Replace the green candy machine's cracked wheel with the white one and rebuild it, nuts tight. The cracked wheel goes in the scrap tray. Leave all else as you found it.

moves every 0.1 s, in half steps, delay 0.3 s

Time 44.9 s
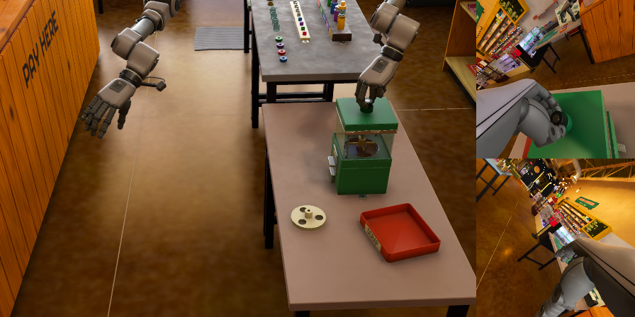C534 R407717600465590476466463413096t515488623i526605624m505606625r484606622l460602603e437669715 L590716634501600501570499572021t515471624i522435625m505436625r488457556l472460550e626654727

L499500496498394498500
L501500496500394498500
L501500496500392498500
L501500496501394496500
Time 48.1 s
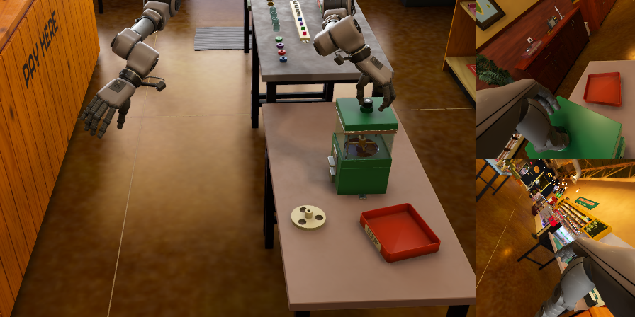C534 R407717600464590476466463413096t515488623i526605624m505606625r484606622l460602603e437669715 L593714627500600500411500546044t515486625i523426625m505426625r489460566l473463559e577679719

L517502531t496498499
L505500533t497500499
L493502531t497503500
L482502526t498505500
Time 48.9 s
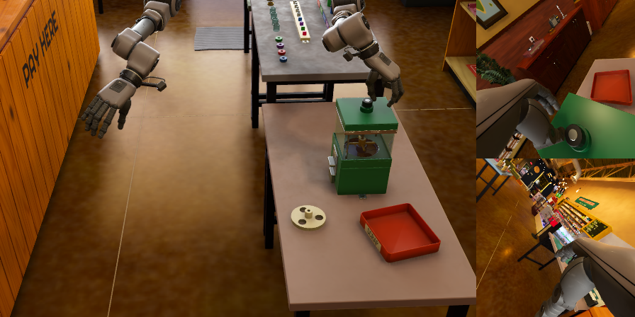C534 R407717600465590476466463413096t515488623i526605624m505606625r484606622l460602603e437669715 L599714634500600500411500545033t513474623i523426625m505426625r489460566l473463559e584679726

L483500465t504503501
L497498457t504500501
L518498464t503497500
L534498479t502496500
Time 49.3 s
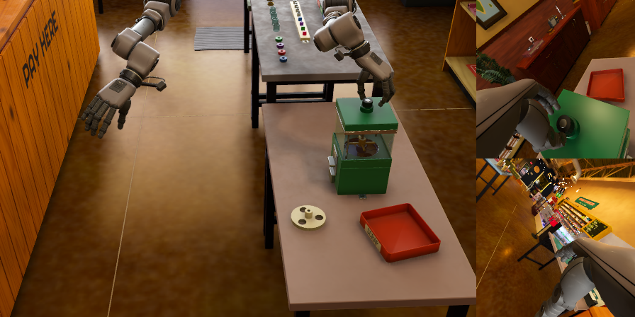C534 R407717601464590476466463413096t515488623i526605624m505606625r484606622l460602603e437669715 L593714634500600500411500546042t512484624i523426625m505426625r489460566l473463559e577680725

L540500500t501495499
L538500518t499493499
L525502536t495493499
L509502548t494497500
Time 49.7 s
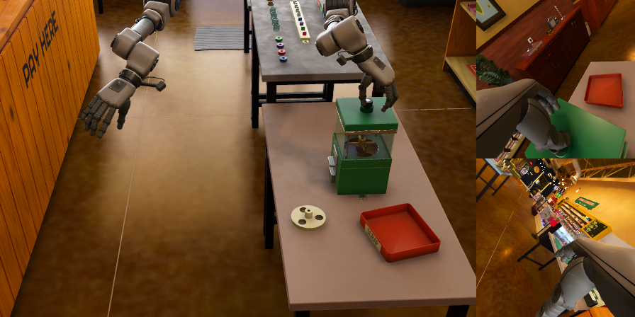C534 R407717600464590476466463413096t515488623i526605624m505606625r484606622l460602603e437669715 L595714626500600500411500545044t518486625i523426625m505426625r489460566l473463559e578679719

L483502542t493502500
L463502527t494506501
L455502505t495509501
L458502483t499512502
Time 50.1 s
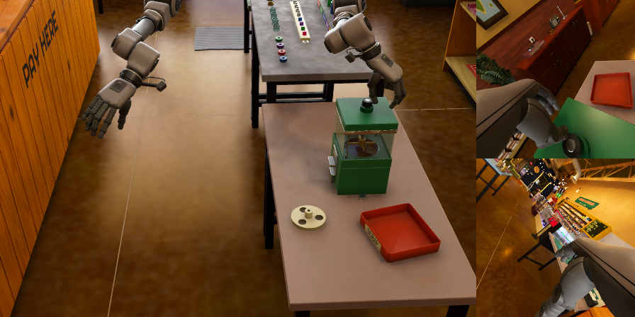C534 R408717600465590476466463413096t515488623i526605624m505606625r484606622l460602603e437669715 L601713632500600500411500545031t519473623i523426625m505426625r489460566l473463559e585678724

L473502465t504511502
L493500456t506505501
L516498462t506500500
L534498475t505496500
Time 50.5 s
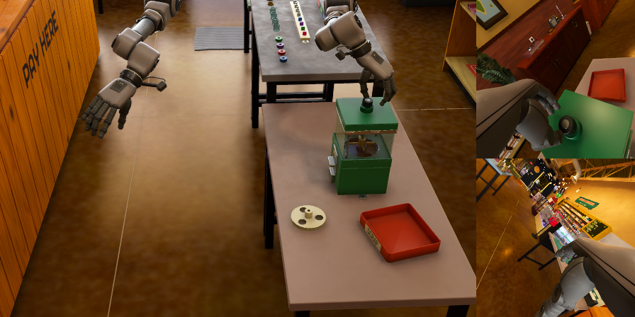C534 R408718601465590476466463413096t515488623i526605624m505606625r484606622l460602603e437669715 L594714634500600500411500546038t508480624i523426625m505426625r489460566l473463559e577680726

L541498498t503493500
L540498518t501490500
L524502538t497490499
L506504550t495494499
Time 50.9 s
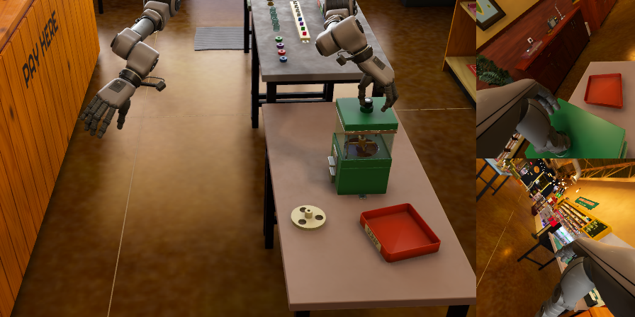C534 R407717600464590476466463413096t515488623i526605624m505606625r484606622l460602603e437669715 L595714626500600500411500546048t516489625i523426625m505426625r489460566l473463559e578679718

L483504544t493500499
L463504527t493505501
L455502505t494510501
L458502485t499511502
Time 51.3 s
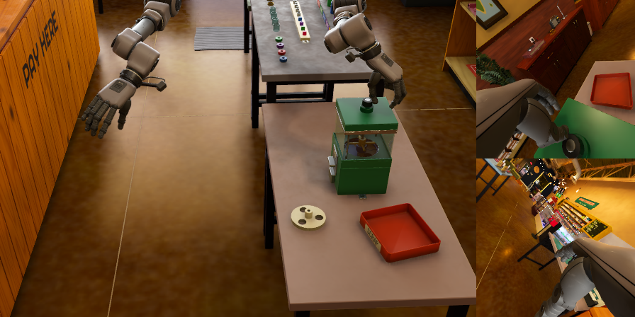C534 R408717600465590476466463413096t515488623i526605624m505606625r484606622l460602603e437669715 L601713632500600500411500545031t520473623i523426625m505426625r489460566l473463559e585678724

L475500466t503508501
L495500457t504503501
L518500464t504499500
L534500479t503496500
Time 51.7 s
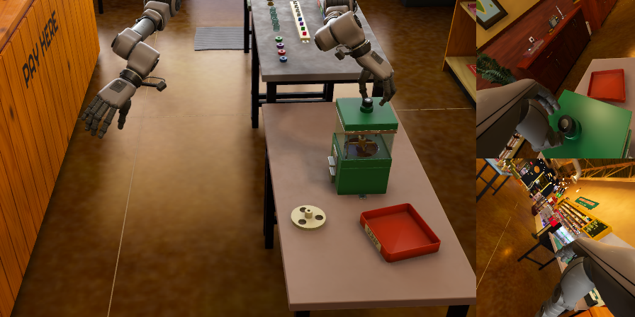C534 R407718601464590476466463413096t515488623i526605624m505606625r484606622l460602603e437669715 L593714634500600500411500546040t510481624i523426625m505426625r489460566l473463559e577680726

L540500500t501495500
L537500520t499495500
L522502538t497497500
L503502545t497501500
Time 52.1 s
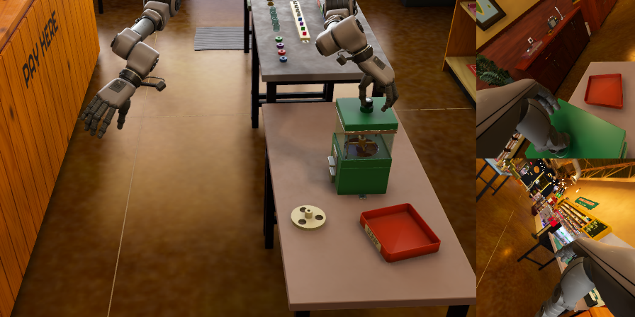C534 R407717600464590476466463413096t515488623i526605624m505606625r484606622l460602603e437669715 L596713626500600500411500545042t517484625i523426625m505426625r489460566l473463559e581679719

L480502539t497504500
L463502527t498506500
L457502503t500506500
L460502486
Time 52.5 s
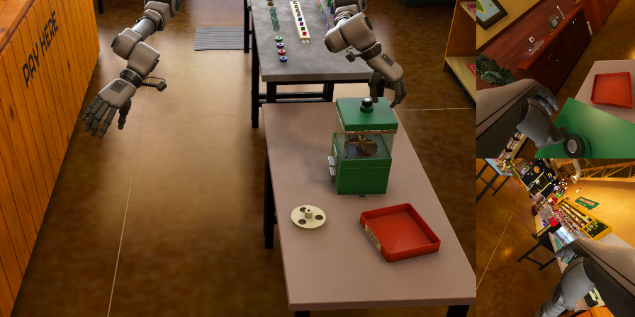C534 R408717600465590476466463413096t515488623i526605624m505606625r484606622l460602603e437669715 L600713633500600500411500545034t515476624i523426625m505426625r489460566l473463559e584679726

L468504487t503501500
L480508499
L489508504t501498500
hold
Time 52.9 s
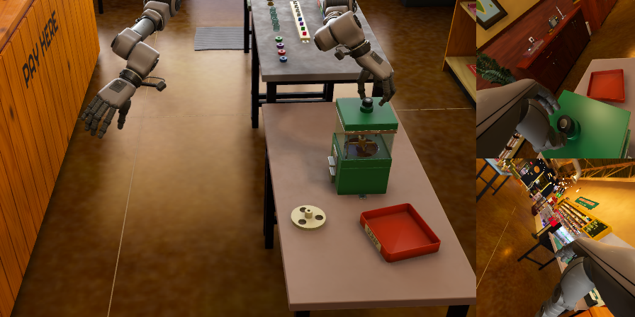C534 R407717600464590476466463413096t515488623i526605624m505606625r484606622l460602603e437669715 L593714634500600500411500546042t513483624i523426625m505426625r489460566l473463559e577680726

Lt500498500
hold
hold
L500500500500506500500t500497500i500503500m500503500
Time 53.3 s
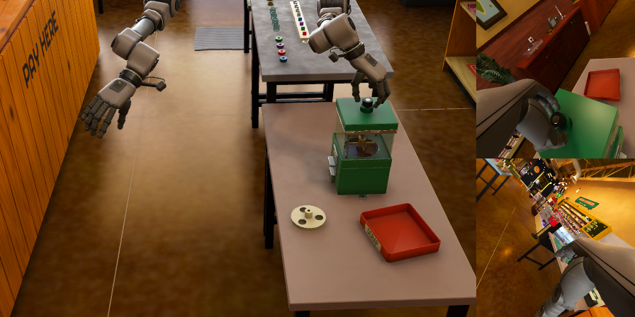C534 R407717600465590476466463413096t515488623i526605624m505606625r484606622l460602603e437669715 L590715633500600500411500546040t515481624i523426625m505426625r489460566l473463559e573681725

L500502500500510500500t500496500i500505500m500504500
L500502502500502500500t500496500m500504500
L500500500500494500500t500496500i500505500m500504500
L500500498500494500500t500496500i500505500m500504500
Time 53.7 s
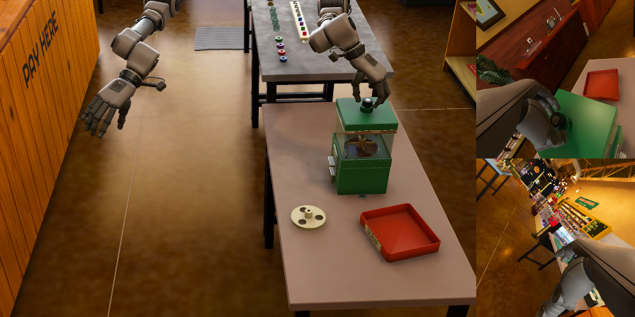C534 R407717600465590476466463413096t515488623i526605624m505606625r484606622l460602603e437669715 L590715633500600500413500549034t515478624i523429625m505429625r489460566l473463559e574681726

Lt500496500i500505500m500504500
Lt500496500i500505500m500504500
Lt500501500i500501500m500499500
Lt501489497i500505498m500504498r500500498l500500499
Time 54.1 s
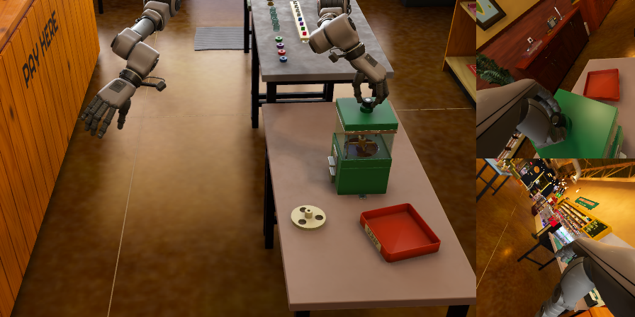C534 R407717600465590476466463413096t515488623i526605624m505606625r484606622l460602603e437669715 L590715633500600500411500546026t515475624i522434625m505433625r489460566l473463559e573681726

L500500502500496500500t502477493i499510496m500510496r500500497l500500498
L500500500500474500500t503469489i499515495m500514495r500500497l500500497
L500500500500452500500t503471489r500500497
L502500500500442500500t503471489i499516495m500514494r500500497l500500498
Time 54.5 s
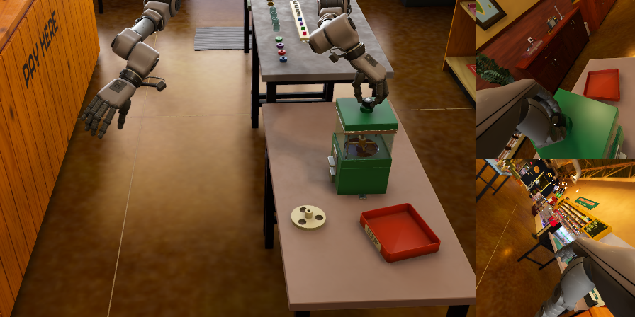C534 R407717600465590476466463413096t515488623i526605624m505606625r484606622l460602603e437669715 L590715633500600500411500545022t515473624i522436625m505435625r489460565l473463558e573681725

L502500500500444500500r500500497l500500498
L500496500500464500500r500500497l500500498
L500492500
Lr500499497l500499498
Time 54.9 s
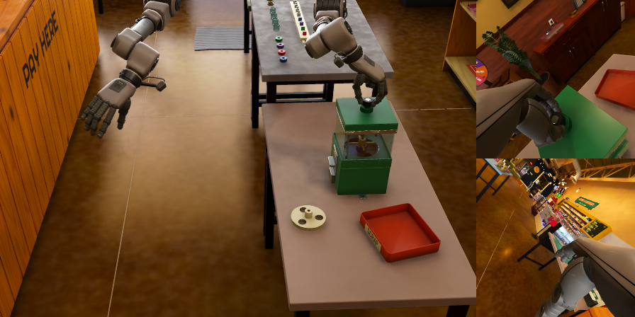C534 R407717600464590476466463413096t515488623i526605624m505606625r484606622l460602603e437669715 L590715633500600500401500513021t515472624i522436625m505435625r489460561l473463556e569680719

L500496500
hold
Lr500499499l500499498
hold
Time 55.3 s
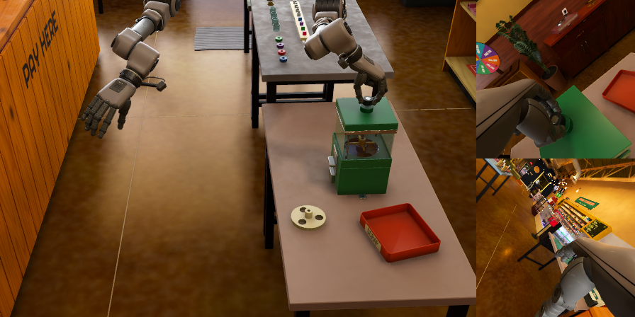C534 R407717600465590476466463413096t515488623i526605624m505606625r484606622l460602603e437669715 L590714633500600500400500502021t515472624i522436625m505435625r488459558l473462553e568680715

hold
L500490500
L499478504
L493468517500502500500
L484468538500504500500
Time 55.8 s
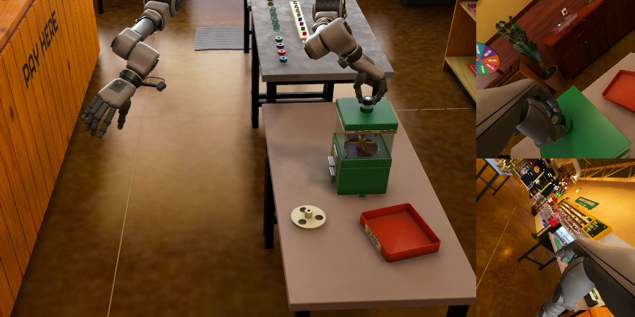C534 R407717600465590476466463413096t515488623i526605624m505606625r484606622l460602603e437669715 L590714633500600500400500502021t515472624i522436625m505435625r488458556l472461551e568680715

L473488567502506500500
L470512588502510498500
L473534595500512498500
L484552593500512500500
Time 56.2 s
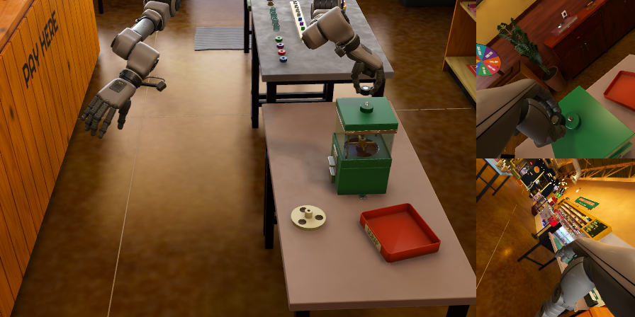C534 R407717600465590476466463413096t515488623i526605624m505606625r484606622l460602603e437669715 L588707639500600499400500505021t515472624i522436625m505435625r488458556l472461551e567680718

L504568580500514500500
L522580566500516500500
L540586545502516500500
L553588526500516500500
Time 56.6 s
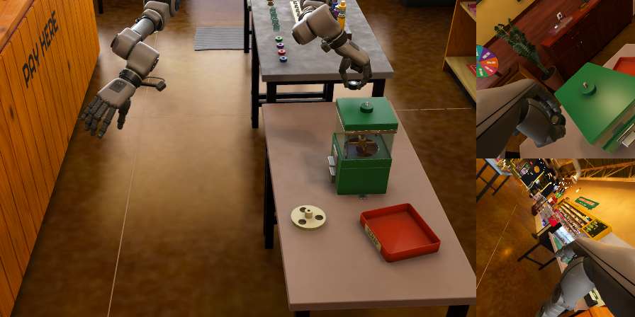C534 R407717600465590476466463413096t515488623i526605624m505606625r484606622l460602603e437669715 L583716659500600500401500514021t515472624i522436625m505435625r488458556l472461551e561681740

L561586509500516500500
L565586500500516500500
L568586492500516500500
L564584490500514500500
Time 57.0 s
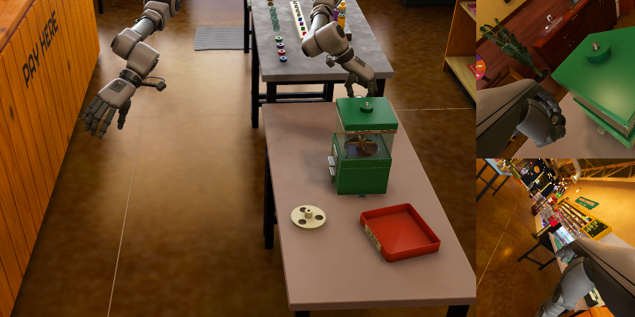C534 R407717600465590476466463413096t515488623i526605624m505606625r484606622l460602603e437669715 L592735668501600501403500526021t515472624i522436625m505435625r488458556l472461551e571678755

L561586487500514500500
L555590484498512500500
L547596485498512500500
L534594487500510498500
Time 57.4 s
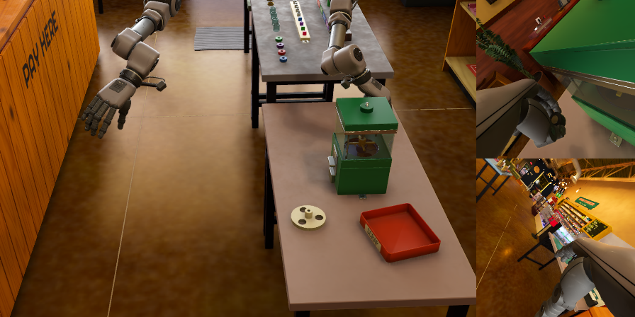C534 R407717600465590476466463413096t515488623i526605624m505606625r484606622l460602603e437669715 L607754666501600501407500537021t515472624i522436625m505435625r488458556l472461551e584676752

L522588491500508498500
L509574493
L502548498498502500500
L498528500
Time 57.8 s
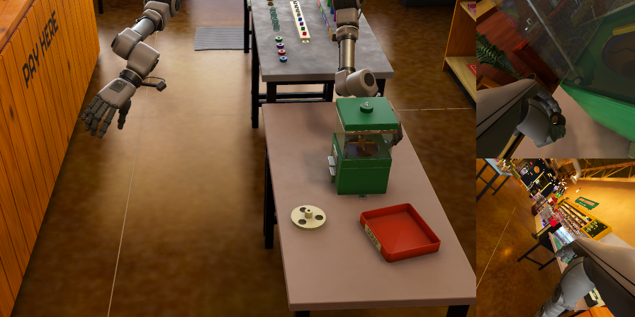C534 R407717600464590476466463413096t515488623i526605624m505606625r484606622l460602603e437669715 L616775664501600501410501544021t515472624i522436625m505435625r488458556l472461551e586678741

L498512502500500500500
hold
L500502500
hold
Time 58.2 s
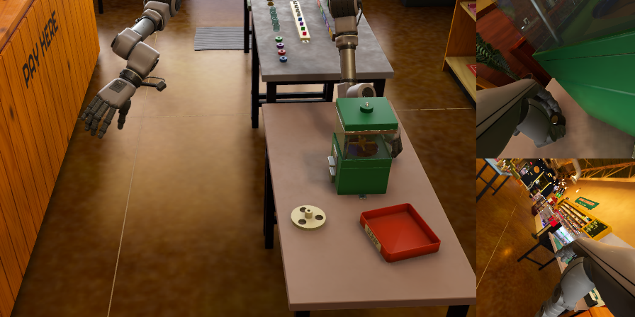C534 R407717600465590476466463413096t515488623i526605624m505606625r484606622l460602603e437669715 L617785663501600501411501546021t515472624i522437625m505435625r488458556l472461551e583679730

Lt503478493i499512496m500511496l500499500
Lt501492498i500504499m500504499
L498500500t500501500i500499500m500499500l500501500
L498500502l500501500
Li500499500m500499500
Lt500500499i500499500
Lt500502500i500497500m500497500
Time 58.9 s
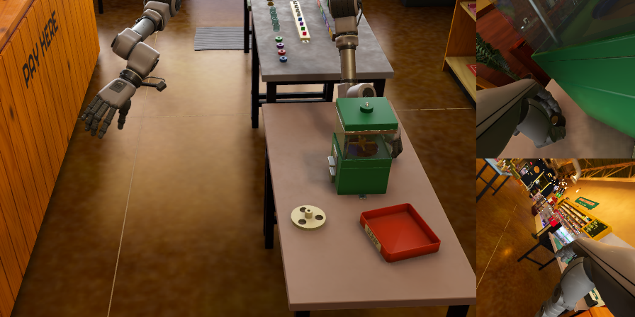C534 R407717600465590476466463413096t515488623i526605624m505606625r484606622l460602603e437669715 L617785663501600501411501546024t514474624i522435625m505434625r488458556l472461551e583679730

Lt500506500i501492500m500493500r500501503l500501502
Li501491500m500493500r500501505l500501505
Li501492500m500497500r500502506l500500506
L500496500t501501500i500498500r500501505l500501505
L500484500i500501500m500501500r500501504l500500503
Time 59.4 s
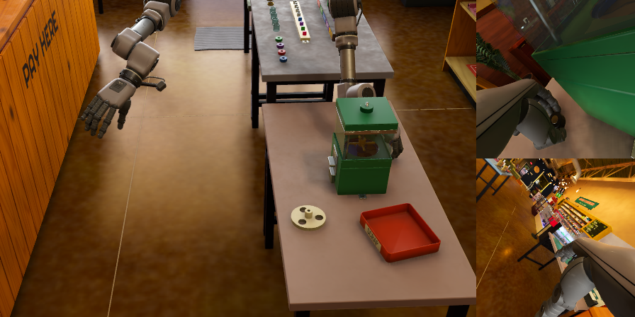C534 R407717600465590476466463413096t515488623i526605624m505606625r484606622l460602603e437669715 L617785663501600501411501546034t514477624i523429625m505428625r488458558l473462552e583679730

L500464498500502500500t501503500i500499500m500497500r500500503l500500502
L502438498500504500500t500507500i500495500m500494500
L502416498500508500500t500508500i501493500m500493500
L500402498500516500500
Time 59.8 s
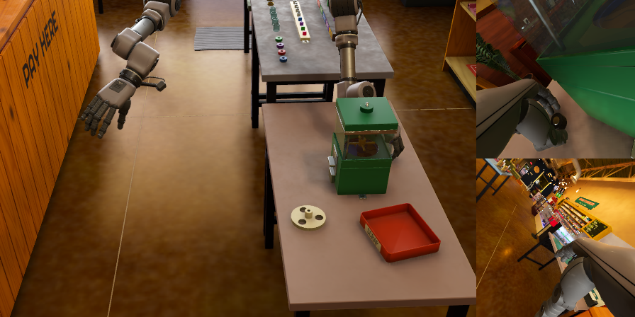C534 R407717600465590476466463413096t515488623i526605624m505606625r484606622l460602603e437669715 L617781663501600501411501546039t515480624i523425625m505426625r489460565l473462559e584679734

L501396494500524500500i500498500
L502394490500528500500m500499500
L502392486500532500500
L501396482500534500500
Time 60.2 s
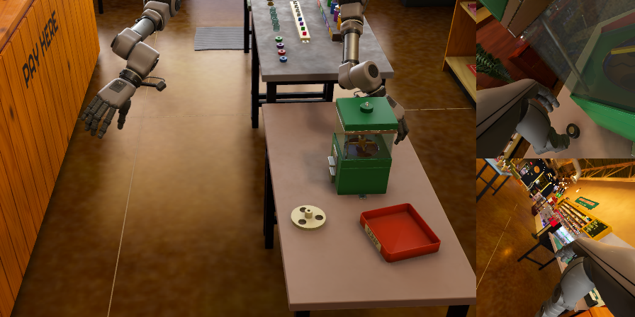C534 R407717600465590476466463413096t515488623i526605624m505606625r484606622l460602603e437669715 L617760663501600500417501556053t515488624i524419625m505419625r489460566l473462559e593674749

L500394476500536502500
L501396470500536502500
L499402465500536500500
L497402457500538500500
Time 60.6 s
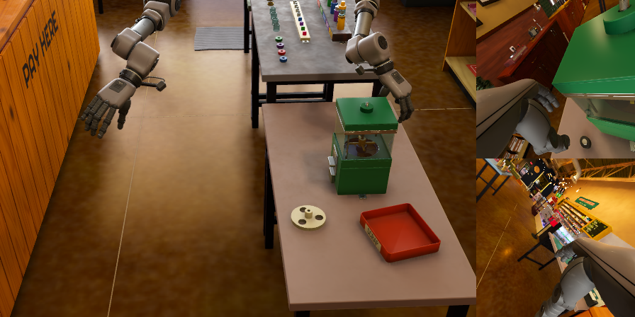C534 R407717600465590476466463413096t515488623i526605624m505606625r484606622l460602603e437669715 L617740660501600500431501573054t515488624i524419625m505419625r489460566l473462559e605667755

L491408452502538502500
L484414445502536502500
L469424439500534500500
L447442435500532500500
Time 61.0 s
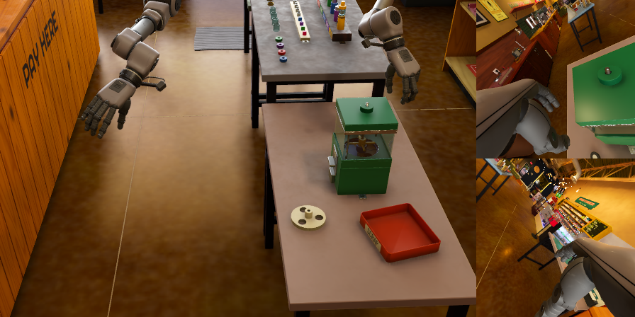C534 R407717600465590476466463413096t515488623i526605624m505606625r484606622l460602603e437669715 L616718651501600500454501589054t515488624i524419625m505419625r489460566l473462559e627650750

L428468444500530502500
L409498460500528502500
L411524476500524500500
L429544487500518500500
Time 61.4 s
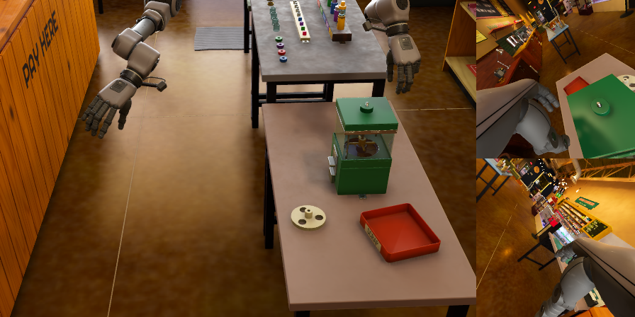C534 R408717600465590476466463413096t515488623i526605624m505606625r484606622l460602603e437669715 L608704638500600500478500598054t515488624i524419625m505419625r489460566l473462559e638637736

L458552496500512500500
L484554500
L498546500t500497500i500502500m500502500
L500534500t500493500i499506500m500506500
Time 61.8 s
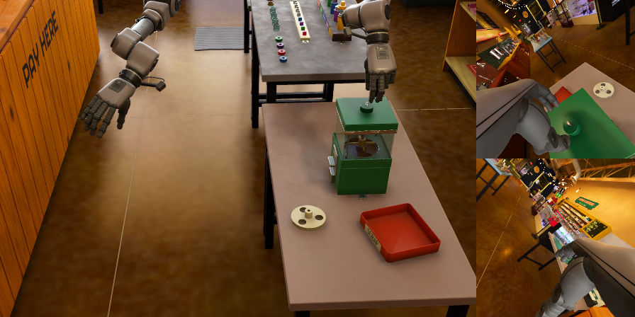C534 R407717600464590476466463413096t515488623i526605624m505606625r484606622l460602603e437669715 L591710634500600500494500600054t515488624i524419625m505419625r489460566l473462559e613665737

L500522502t500490500i499509500m500509500
Lt500489500i499510500m500510500
L502502500t500499500i500501500m500501500
Lt501488498i500506499m500506498r500500499l500500499
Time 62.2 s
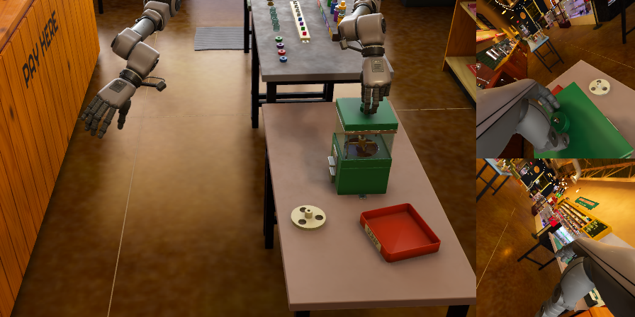C534 R407717600464590476466463413096t515488623i526605624m505606625r484606622l460602603e437669715 L589719634500600501495499600045t515483624i523423625m505423625r489460566l473462559e604671738

Lt502473492i499513496m500513495r500500497l500500497
Lt504462485i498520494m500519493
Lr500500497l500500498
Lt504463484i498519494m500519493r500500497l500500498
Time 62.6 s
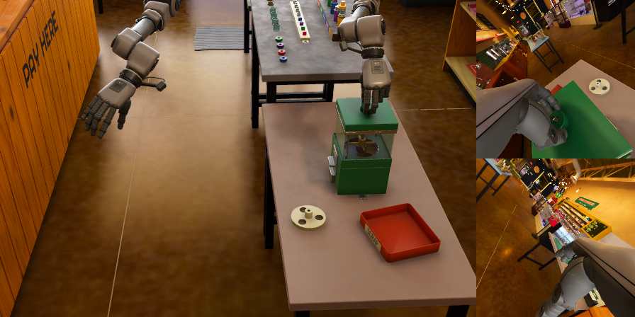C534 R407717600465590476466463413096t515488623i526605624m505606625r484606622l460602603e437669715 L590720634500600500495500600031t516476624i523430625m505430624r489460565l473462558e604671738

Lt504460482i498521493m500521492l500500498
Lt504462483i498520494m500520492r500500497l500500498
Lt503465486i499518495m500518493l500499498
Lt503469489i499515496m500515495r500499497l500499498
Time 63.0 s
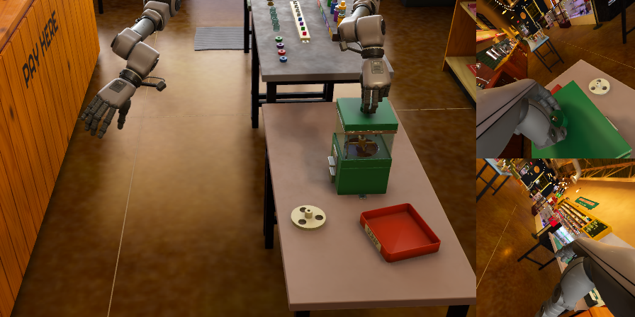C534 R407717600465590476466463413096t515488623i526605624m505606625r484606622l460602603e437669715 L590720634500600500495500600028t516474624i522432625m505431625r489460561l473462555e604671739

Lt502474492i499513497m500513496l500499498
L500496498t501481495i499509498m500510497r500499498l500499498
L500486498t501484496i499507498m500508497r500499499
L500470498t501487497i500506499m500507498r500499499l500499499
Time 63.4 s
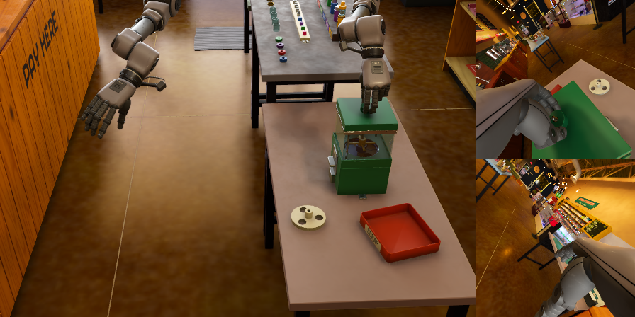C534 R407717600465590476466463413096t515488623i526605624m505606625r484606622l460602603e437669715 L590719634500600500495500600028t515475624i522432625m505431625r488459558l473461553e604671739

L502450500t501485496r500499499
L503438507t502478493i499509497m500510496
L510440524500494500500t502475492i499512496m500512495
L519452547500486500500t502473491i499513496m500514495
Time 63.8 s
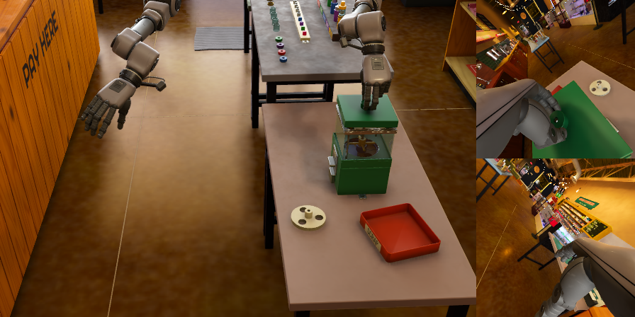C534 R407717600465590476466463413096t515488623i526605624m505606625r484606622l460602603e437669715 L590715634500600500495500600030t515476624i522431625m505430625r488458556l472460551e605670738

L527464575500478500500t503469489i499515496m500516494
L533476590500474500500t504468488
L534492596500470500500t504469489
L532506594500468500500t504471490i499514496m500515494
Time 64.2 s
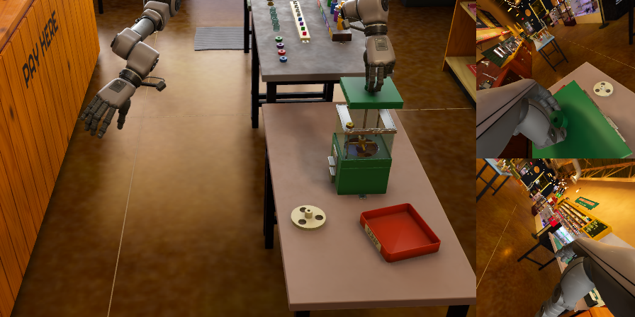C534 R407717600465590476466463413096t515488623i526605624m505606625r484606622l460602603e437669715 L593704641500600500488500599029t514475624i522432625m505430625r488457555l472460551e618661741

L529520589500466500500t504473491i499513497
L527532585502464500500t504475492i499512497m500513495
L525546577502464502500t503477493i499511497m500512496
L524556568500464500500t502479494i499510497m500511496
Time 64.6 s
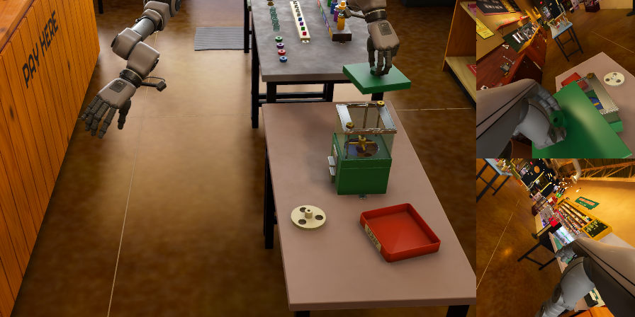C534 R407717600465590476466463413096t515488623i526605624m505606625r484606622l460602603e437669715 L600703662500600499466501594028t515475624i522432625m505430625r488457555l472460551e636637751

L523562562500466500500t502480494i499509497
L518568553500466500500m500510496
L517574545500464500500t502479494m500511496
L512578540502464500500t503475492i499512497m500513495
